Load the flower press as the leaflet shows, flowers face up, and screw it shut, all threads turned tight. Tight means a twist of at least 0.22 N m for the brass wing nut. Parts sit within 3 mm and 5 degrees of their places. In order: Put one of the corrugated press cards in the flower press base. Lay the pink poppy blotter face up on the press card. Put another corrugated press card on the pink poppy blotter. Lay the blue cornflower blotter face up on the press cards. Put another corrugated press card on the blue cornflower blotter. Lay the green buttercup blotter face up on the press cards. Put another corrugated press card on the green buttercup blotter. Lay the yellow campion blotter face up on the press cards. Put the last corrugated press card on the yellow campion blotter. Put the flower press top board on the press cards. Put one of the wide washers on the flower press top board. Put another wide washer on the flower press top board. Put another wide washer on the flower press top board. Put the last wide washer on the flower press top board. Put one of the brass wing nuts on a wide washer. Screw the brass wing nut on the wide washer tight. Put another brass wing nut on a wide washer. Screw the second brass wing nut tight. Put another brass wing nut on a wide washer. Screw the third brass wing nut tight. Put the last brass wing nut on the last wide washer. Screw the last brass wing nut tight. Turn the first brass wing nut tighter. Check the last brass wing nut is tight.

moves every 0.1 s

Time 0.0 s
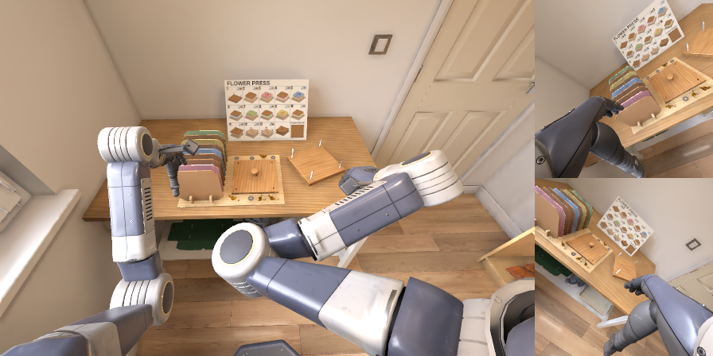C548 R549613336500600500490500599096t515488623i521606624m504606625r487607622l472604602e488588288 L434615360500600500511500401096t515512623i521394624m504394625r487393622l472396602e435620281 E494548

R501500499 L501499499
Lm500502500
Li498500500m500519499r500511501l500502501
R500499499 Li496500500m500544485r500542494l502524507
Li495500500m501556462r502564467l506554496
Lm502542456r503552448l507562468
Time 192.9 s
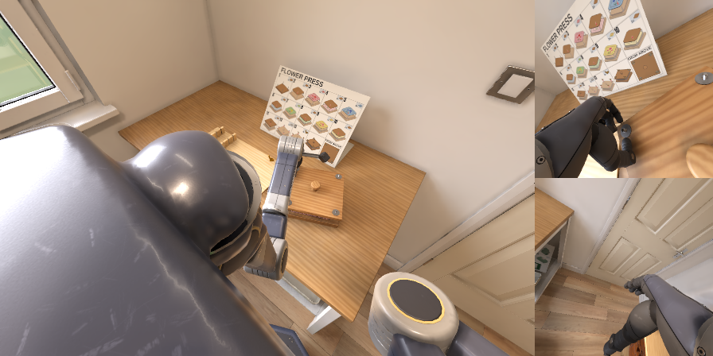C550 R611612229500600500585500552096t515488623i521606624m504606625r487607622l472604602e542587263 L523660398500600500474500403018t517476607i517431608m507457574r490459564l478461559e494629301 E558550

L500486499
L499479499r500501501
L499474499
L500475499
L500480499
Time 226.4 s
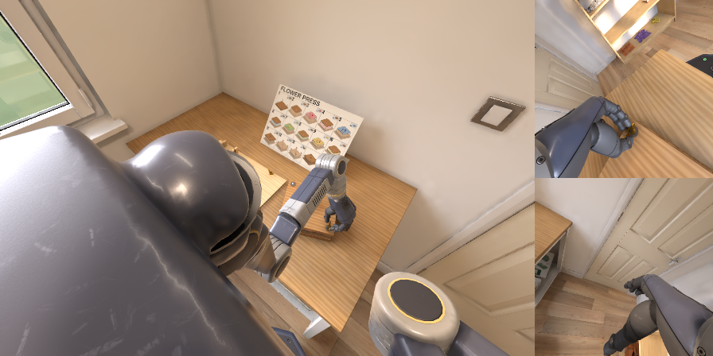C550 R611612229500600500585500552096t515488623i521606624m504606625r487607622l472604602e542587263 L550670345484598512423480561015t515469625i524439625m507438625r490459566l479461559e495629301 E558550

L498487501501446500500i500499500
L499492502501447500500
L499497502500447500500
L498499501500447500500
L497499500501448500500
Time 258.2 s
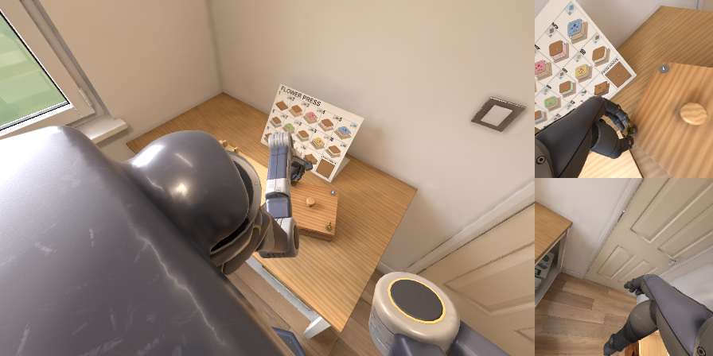C550 R611612229500600500585500552096t515488623i521606624m504606625r487607622l472604602e542587263 L522672395484598487424480438017t515469625i524437625m506437625r490460566l479461560e501624311 E558550

L502499497500553499500
L502499497500553499500
L501499496500554500500i500502500
L500499496500553500500t500499500
L500499496500553500500t501499500
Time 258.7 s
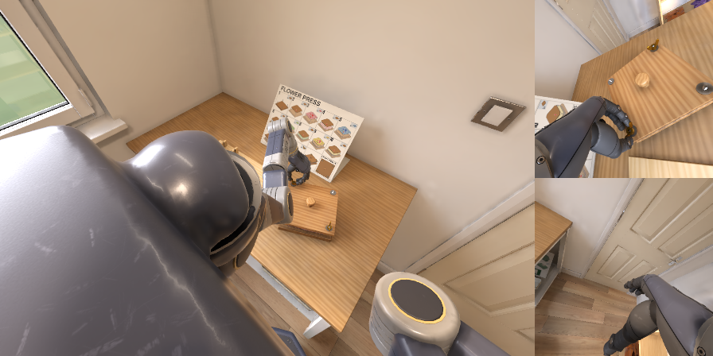C550 R611612229500600500585500552096t515488623i521606624m504606625r487607622l472604602e542587263 L523672394481598506407480532016t514469625i524438626m506437625r490460566l479461560e499614329 E558550

L499497497500529500500t501500500
L498493499500486500500e505505492
L498489500501456500500e508517476
L498487500501447500500
L498489500501447500500i500500499
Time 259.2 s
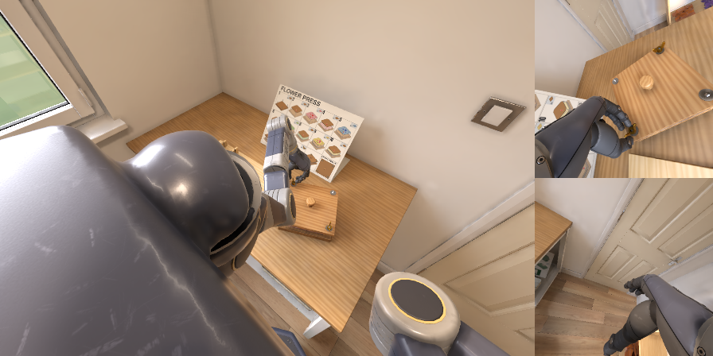C550 R611612229500600500585500552096t515488623i521606624m504606625r487607622l472604602e542587263 L522668394480598501402480507016t515469625i524439626m506437625r490460566l479461560e500617324 E558550

L498494501500448500500i500499500
L498497501500447500500
L498499500500447500500
L497499498501448500500
L497498498501449500500
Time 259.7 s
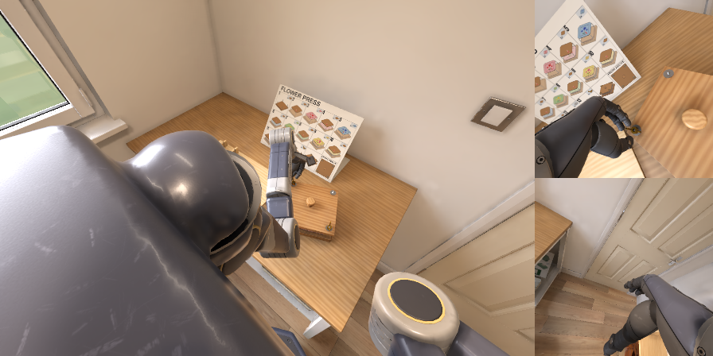C550 R611612229500600500585500552096t515488623i521606624m504606625r487607622l472604602e542587263 L521667394488598484442480421016t515469625i524438626m506437625r490460566l479461560e502625308 E558550

L498498498500450500500e510502483
L498499498500450500500
L499499497500450500500
L499499497500449500500
L499499496500448500500
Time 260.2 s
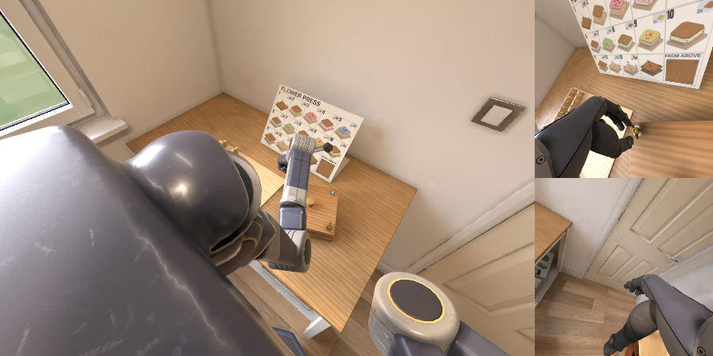C550 R611612229500600500585500552096t515488623i521606624m504606625r487607622l472604602e542587263 L521667394506598481532480407016t515469625i524438626m506437625r490460566l479461560e508624303 E558550

L499500496500448500500
L500500496500448500500
L500500496500447500500
L500504497500459501500
L500511499500481501500
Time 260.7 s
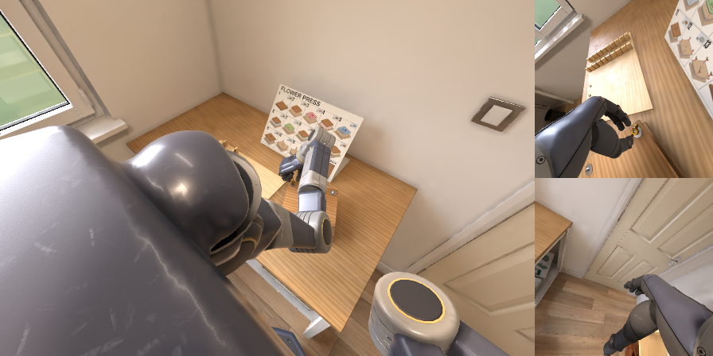C550 R611612229500600500585500552096t515488623i521606624m504606625r487607622l472604602e542587263 L521668393519598494593480470016t515469625i524438626m506437625r490460566l479461560e518615310 E558550

L499512500500507500500
L499508500500533499500
L499503500500549499500
L499500501500553500500e482517482
L499499501500553500500
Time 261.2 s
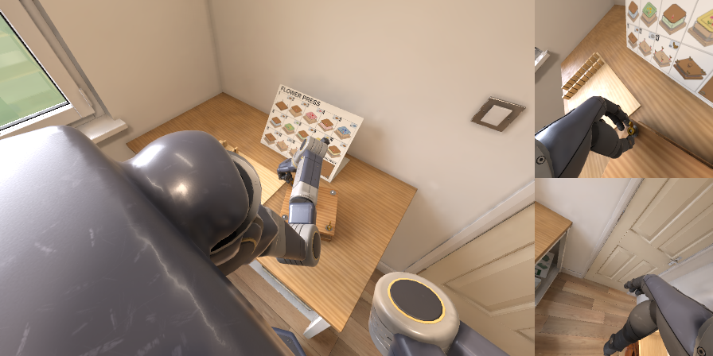C550 R611612229500600500585500552096t515488623i521606624m504606625r487607622l472604602e542587263 L521672393512598484560480423017t517470625i524438626m506437625r490460566l479461560e512622304 E558550

L500500501500552500500
L501500501501551500500t498499499
L501499501500550499500t498498499
L501499500500549499500t498498499
L502499500500549499500t498498499
